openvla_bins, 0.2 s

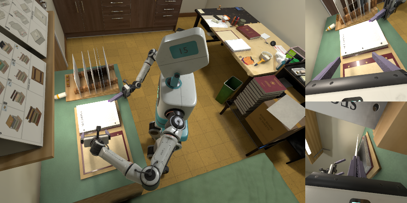R -323 -6 1310, -73 53 -43, -16 48 86, 2. L -369 204 1078, -37 -12 92, 93 -7 36, 128. Base. Camera 1151, 12 -58 -80

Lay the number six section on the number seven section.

128 130 128 136 127 130 82 128 128 128 128 128 128 254 128 128 128
